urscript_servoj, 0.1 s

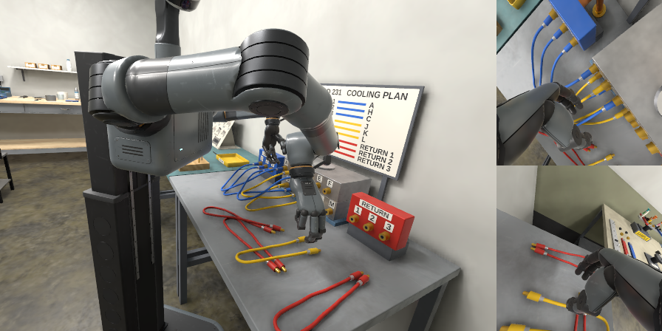R joints 97 34 -99 97 -98 87 -34, 464 -9 938, -5 16 -99, 44 -88 -17, 48, tips 17 15 124, 26 79 125, 6 79 125, -13 40 66. L joints -45 59 47 123 -89 94 -44, 324 383 1019, 53 -61 -60, 48 -37 80, 48, tips 17 -15 123, 26 -79 124, 6 -79 124, -13 -40 67. Torso joints 685. Base. Camera 436 -601 1279, -23 93 -30, 96 26 8
servoj([1.6989, 0.5992, -1.7204, 1.6848, -1.7119, 1.5211, -0.5975]) # right
rq_move(128) # right
set_thumb([0.017, 0.015, 0.124]) # right
set_index([0.026, 0.079, 0.125]) # right
set_middle([0.006, 0.079, 0.125]) # right
set_ring([-0.013, 0.040, 0.066]) # right
servoj([-0.7831, 1.0236, 0.8206, 2.1505, -1.5503, 1.6397, -0.7716]) # left
rq_move(128) # left
set_thumb([0.017, -0.015, 0.123]) # left
set_index([0.026, -0.079, 0.124]) # left
set_middle([0.006, -0.079, 0.124]) # left
set_ring([-0.013, -0.040, 0.067]) # left
set_torso([0.685])
set_base([0.000, 0.000, 0.0000])

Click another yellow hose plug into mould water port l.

servoj([1.7023, 0.5159, -1.7359, 1.6279, -1.7444, 1.5317, -0.5960]) # right
set_thumb([0.017, 0.014, 0.124]) # right
servoj([-0.8090, 0.9381, 0.8747, 2.0844, -1.4976, 1.6633, -1.0374]) # left
rq_move(129) # left
set_thumb([0.017, -0.014, 0.123]) # left
set_index([0.027, -0.079, 0.125]) # left
set_base([0.000, 0.000, -0.0001])
